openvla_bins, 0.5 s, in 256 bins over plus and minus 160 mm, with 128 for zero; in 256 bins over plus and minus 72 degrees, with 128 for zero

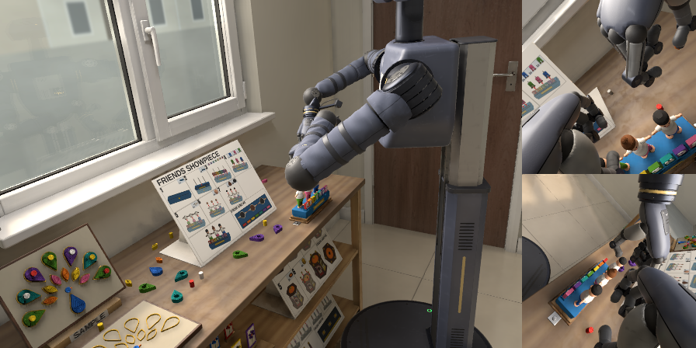R 201 -78 1583, 10 93 36, -31 38 -87, 20, tips 17 23 107, 17 71 108, 6 43 74, -10 40 66, -21 39 59. L 155 -11 1481, 11 92 37, 77 15 -61, 20, tips 17 -23 106, 17 -71 108, 6 -43 74, -10 -40 66, -21 -39 59. Base. Camera 1443, -10 -93 -36

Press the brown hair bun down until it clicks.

128 128 128 128 128 128 52 128 128 128 128 128 128 128 128 128 128 128 128 128 128 128 130 128 132 128 121 126 53 128 128 128 128 128 128 128 128 128 128 128 128 128 128 128 128 128 128
